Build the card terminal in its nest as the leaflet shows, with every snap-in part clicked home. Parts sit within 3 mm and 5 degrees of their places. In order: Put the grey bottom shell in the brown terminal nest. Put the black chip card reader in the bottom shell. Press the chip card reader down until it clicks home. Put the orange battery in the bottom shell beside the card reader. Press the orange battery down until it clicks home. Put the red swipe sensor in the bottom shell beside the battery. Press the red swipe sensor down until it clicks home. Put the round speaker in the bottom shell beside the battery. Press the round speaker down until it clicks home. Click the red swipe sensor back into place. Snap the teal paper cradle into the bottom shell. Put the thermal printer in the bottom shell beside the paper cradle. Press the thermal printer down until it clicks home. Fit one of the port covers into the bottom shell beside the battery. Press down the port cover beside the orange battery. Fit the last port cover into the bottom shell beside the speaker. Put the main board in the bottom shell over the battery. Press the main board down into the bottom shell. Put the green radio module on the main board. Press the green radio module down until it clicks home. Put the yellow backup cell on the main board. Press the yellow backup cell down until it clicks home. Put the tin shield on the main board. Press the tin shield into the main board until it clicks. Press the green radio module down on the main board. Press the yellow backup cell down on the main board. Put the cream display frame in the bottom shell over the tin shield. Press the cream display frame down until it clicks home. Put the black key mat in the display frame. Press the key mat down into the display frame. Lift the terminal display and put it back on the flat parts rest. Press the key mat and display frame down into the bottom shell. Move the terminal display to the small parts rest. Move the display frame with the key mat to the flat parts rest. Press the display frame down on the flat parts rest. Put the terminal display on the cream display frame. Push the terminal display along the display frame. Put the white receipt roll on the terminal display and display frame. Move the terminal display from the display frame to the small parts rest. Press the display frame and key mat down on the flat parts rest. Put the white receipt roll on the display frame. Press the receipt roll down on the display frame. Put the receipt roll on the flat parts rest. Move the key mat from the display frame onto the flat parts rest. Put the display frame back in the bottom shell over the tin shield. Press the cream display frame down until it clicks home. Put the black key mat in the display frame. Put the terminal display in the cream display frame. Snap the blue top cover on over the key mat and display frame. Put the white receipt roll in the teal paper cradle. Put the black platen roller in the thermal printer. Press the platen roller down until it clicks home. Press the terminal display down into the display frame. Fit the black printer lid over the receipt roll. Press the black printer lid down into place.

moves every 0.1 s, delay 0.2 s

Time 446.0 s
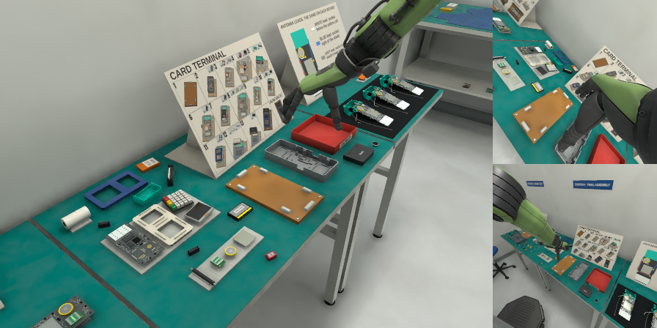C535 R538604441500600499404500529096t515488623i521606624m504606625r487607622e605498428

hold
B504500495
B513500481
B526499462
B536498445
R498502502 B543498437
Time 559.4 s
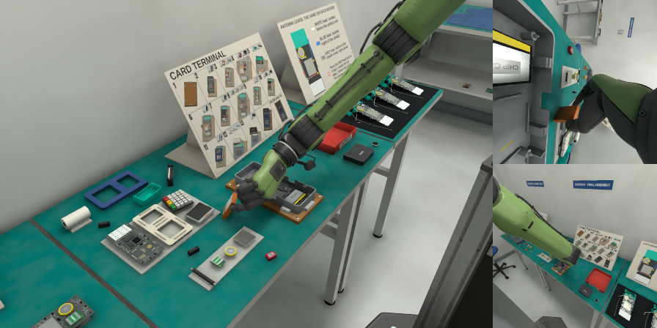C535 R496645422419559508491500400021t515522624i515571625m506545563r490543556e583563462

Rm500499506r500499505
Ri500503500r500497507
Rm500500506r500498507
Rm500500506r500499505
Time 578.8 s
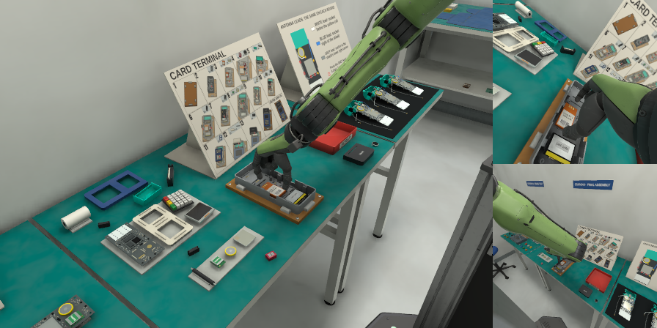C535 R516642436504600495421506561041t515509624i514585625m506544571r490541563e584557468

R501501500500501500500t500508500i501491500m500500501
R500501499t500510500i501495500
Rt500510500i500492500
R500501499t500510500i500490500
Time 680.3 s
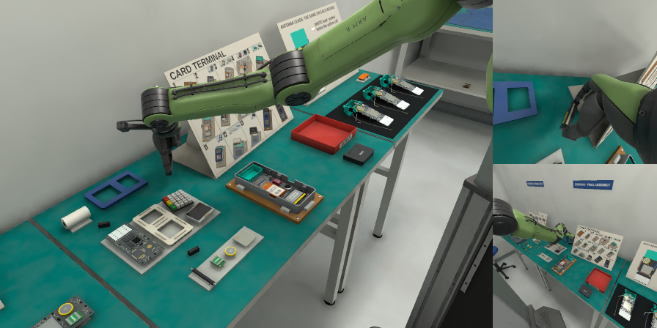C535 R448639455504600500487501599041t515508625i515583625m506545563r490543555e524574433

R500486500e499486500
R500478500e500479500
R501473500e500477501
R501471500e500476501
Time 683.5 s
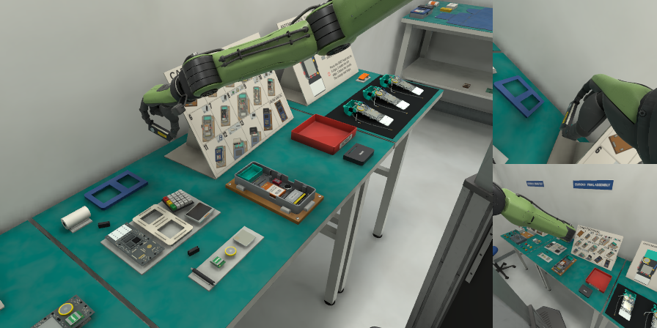C535 R448617456486595526412476540041t515508625i515583625m506545563r490543555e544556457

R512505493504483499500
R514505492503483499500
R516505492503483499500
R518507492502483498500
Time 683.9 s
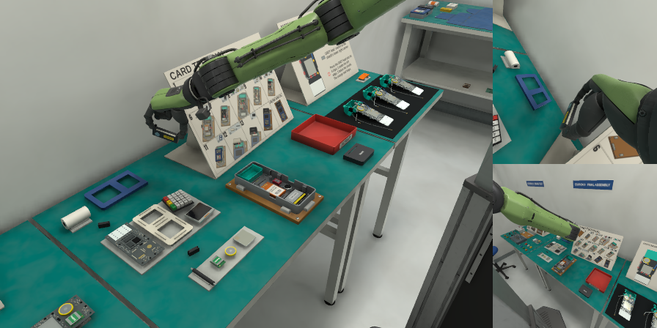C535 R453618454481594528404475516041t515508625i515583625m506545563r490543555e549552463

R520508493502483497500
R522508493501482497500
R524508494500482496500
R525509494500483495500
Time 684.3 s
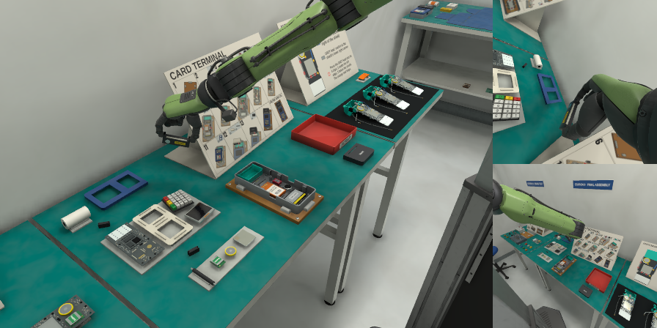C535 R460621451477594526403478491041t515508625i515583625m506545563r490543555e553546469

R527510495500484495500t499515499
R529510495499483494500
R531510496498483493500
R532509497498484492500
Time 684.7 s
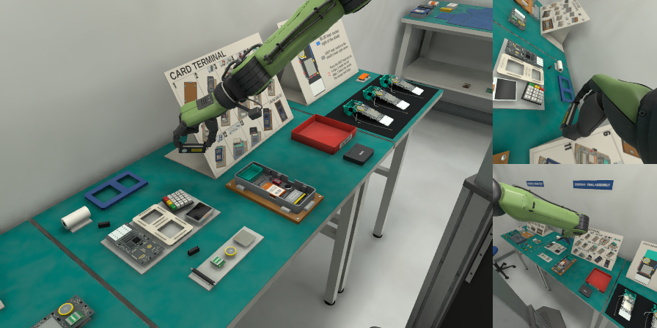C535 R471625449477595521407485467041t515508624i515583625m506545563r490543555e556539475

R533509498498485492500t501514500
R534509498498485492500
R536509499497484491500
R538509499497484491500
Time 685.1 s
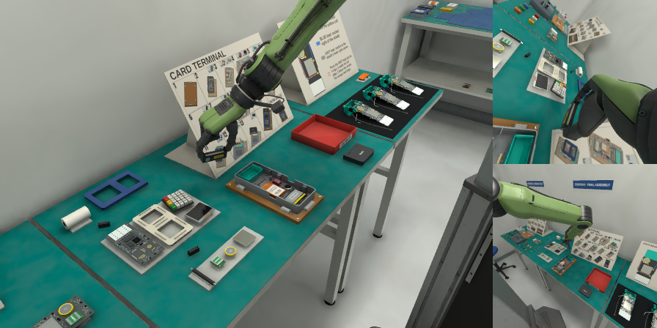C535 R485629448483598514416493447041t514508625i515583625m506545563r490543555e556530478

R540509501497484491500
R541508502496485492500t502515499
R536505503496488494500
R527503502497491496500
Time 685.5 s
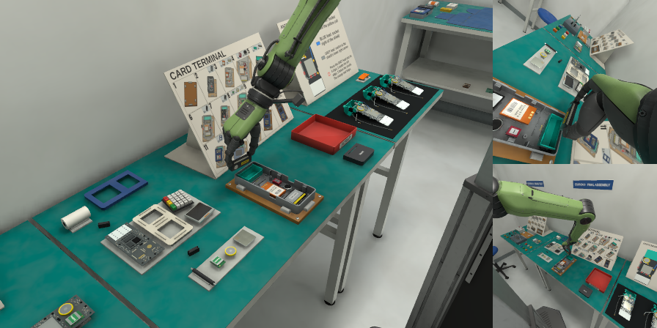C535 R501633449493599507430500429041t514508625i515583625m506545563r490543556e556524480

R515501501
R506501500500498498500
R500500500
hold
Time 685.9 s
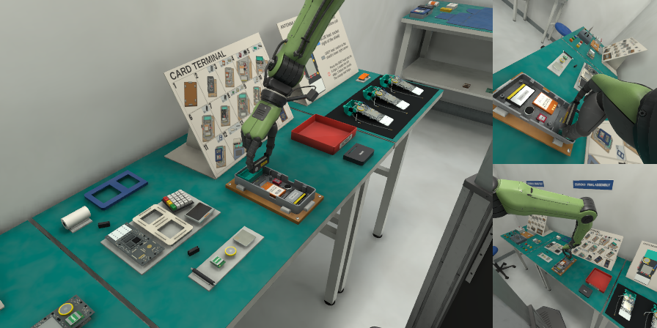C535 R511634450497600503438501422041t515508625i515583625m506545563r490543555e558522481

hold
R501504500e501505500
R501510500e501511500
R500513499e501514500
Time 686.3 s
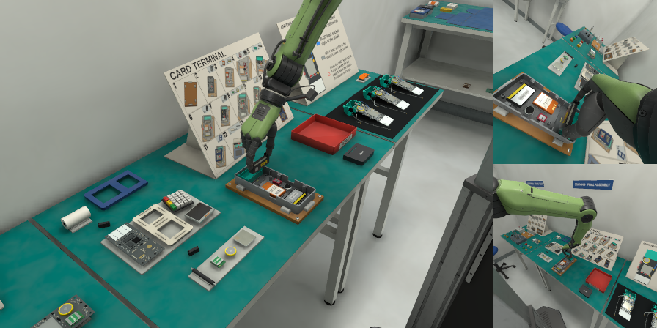C535 R511634450498600503438501421041t515508625i515583625m506545563r490543555e557522481

R499509499
hold
hold
hold
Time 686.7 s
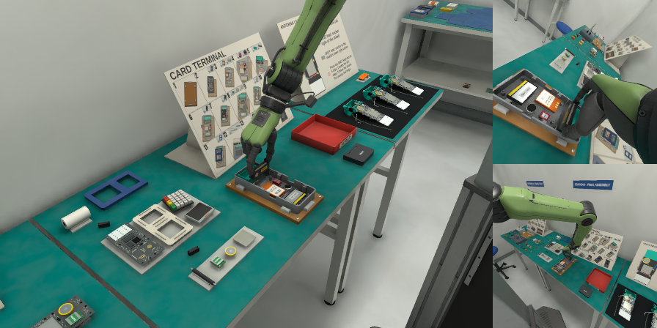C535 R511638450498600503438501421041t515508625i515583625m506545563r490543556e557526481

hold
hold
R499501500500500501500
hold
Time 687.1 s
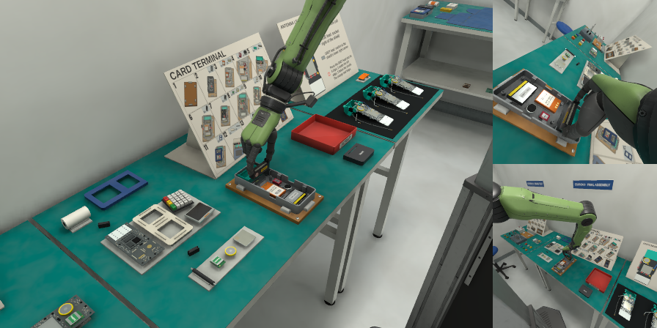C535 R511638450498600504438502421041t515508625i515583625m506545563r490543556e557526481

R499500499500500501500
R499500498500500501500
R499500498
hold
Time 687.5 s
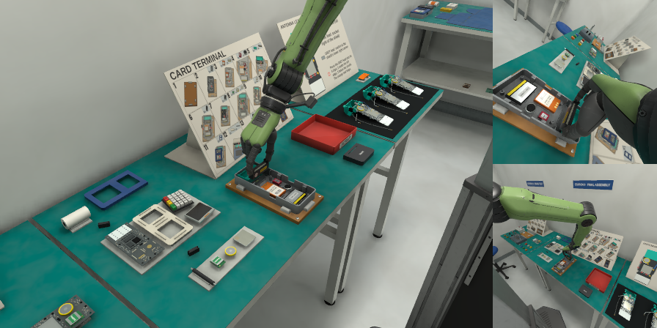C535 R511638449497600503438501421041t515508625i515583625m506545563r490543556e557527481

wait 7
R499501500
R499502500
R500503499
R500503499
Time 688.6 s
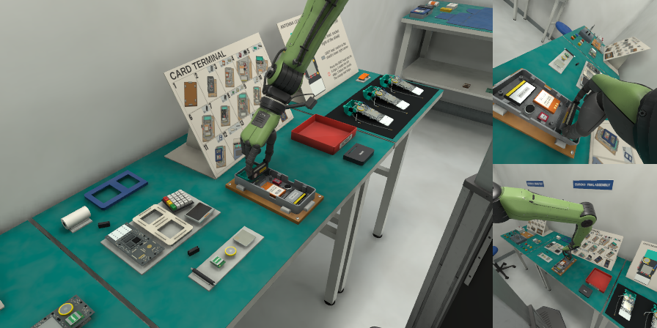C535 R510639449496600503438500421041t515508625i515583625m506545563r490543556e558527481

R500504500
R500504500
R500505500
R500505500
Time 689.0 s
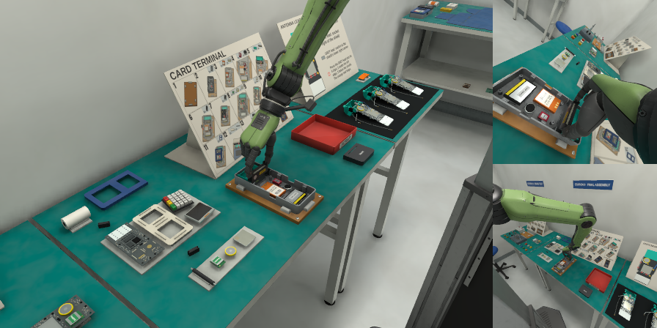C535 R510640449496600503438500421041t515508625i515583625m506545563r490543556e557529481

R500504500
R500503499
R500502499
R500502500
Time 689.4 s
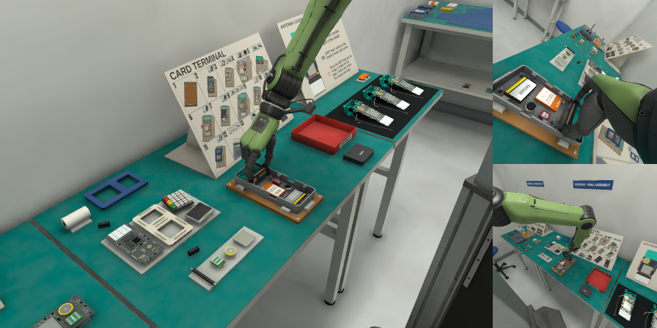C535 R510642449496600503438500421041t515508625i515583625m506545563r490543555e557531481

hold
hold
hold
hold
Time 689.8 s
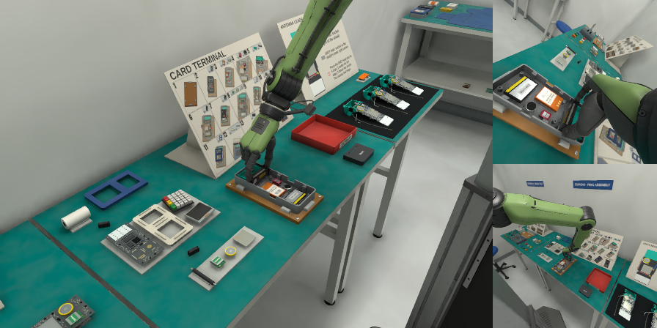C535 R510643449496600503438500421041t515508625i515583625m506545563r490543555e557531481

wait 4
R501499500500499500500
hold
hold
hold
R501499499
R501499498
hold
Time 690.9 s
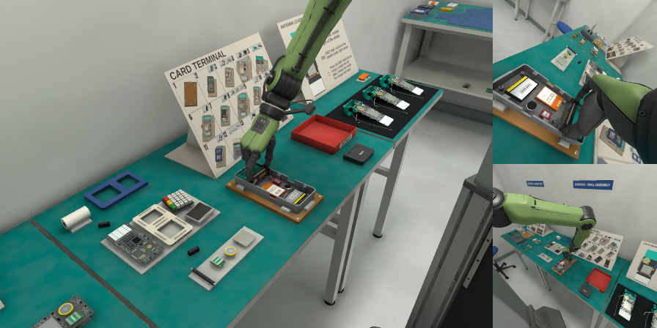C535 R510643449496600503439500421041t515508625i515583625m506545563r490543555e557531481

Rt500511499i501489499
Rt500504500i500496500
Rt500499500i500501500
Rt500498500i500502500
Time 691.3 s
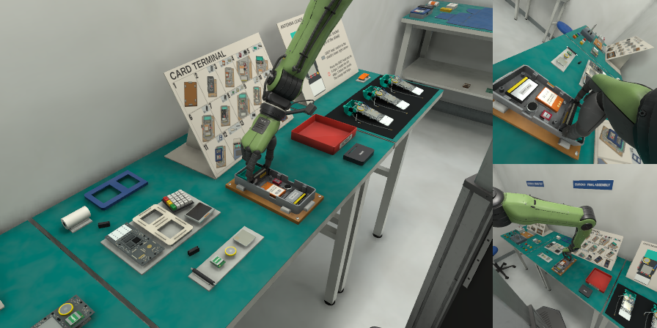C535 R511642449496600503439500421041t515508625i515583625m506545563r490543556e557531481

Rt500497500i500503500
Ri500503500
Ri500504500m500500502r500499502
Rm500499506r500499505
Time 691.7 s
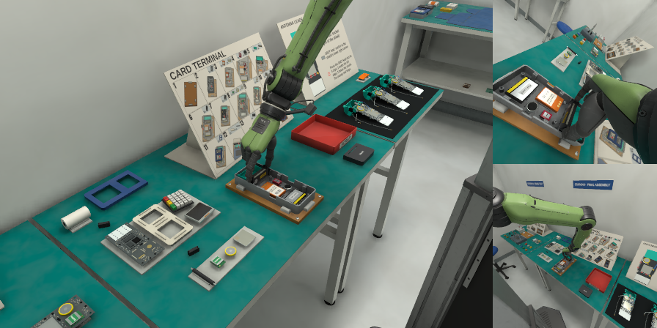C535 R511642449496600503439500421045t515505625i515586625m506545563r490543556e558531481

Rr500499505
Rm500500506r500499505
Rm500500506r500499505
Rr500499504
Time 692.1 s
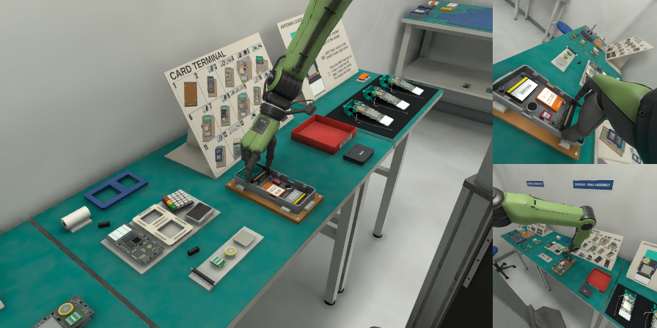C535 R511642449496600503439500421048t515504625i515590625m506544568r490542560e557531481

Rr500499503
hold
hold
R500499500
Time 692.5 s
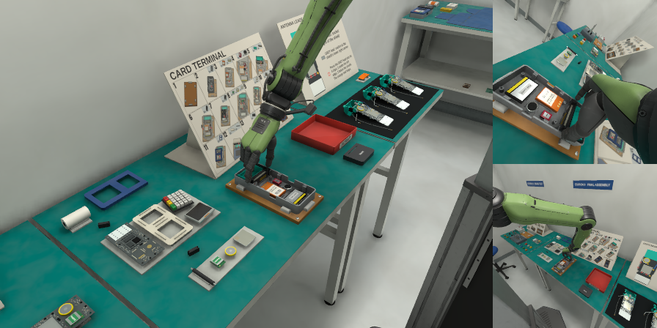C535 R511642449496600503439500421048t515504625i515590625m506544574r490540566e557531481

R500494500e499493500
R500489500e499489500
R501489500
hold
hold
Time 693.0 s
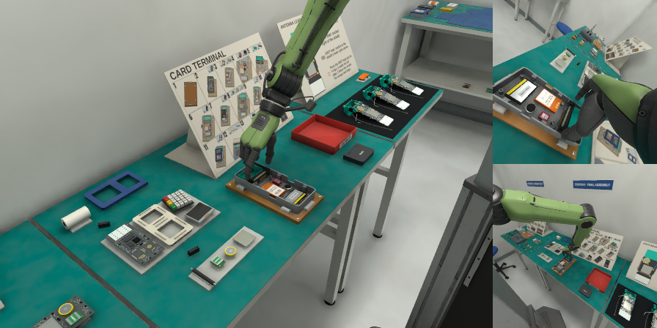C535 R511640449496600503439500421048t515504625i515590625m506544574r490540566e557529481

hold
hold
hold
Rt500505500i500493500
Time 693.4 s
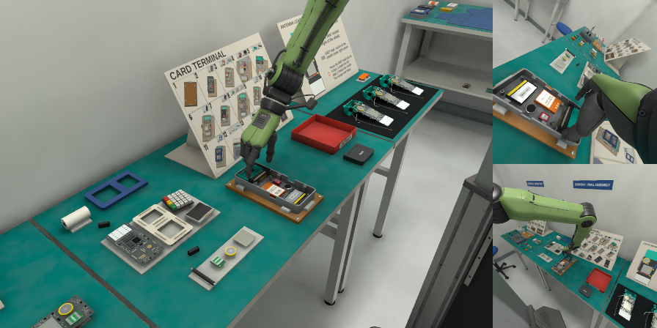C535 R511639449496600503439500421048t515504625i515590625m506544574r490540566e558528481

Rt500511500i500489500
Rt500503500i500499500
Rt501509500i501491500m500500499r500500499
Rt500502500i500497500m500500501r500500501
Rt500502500m500500501
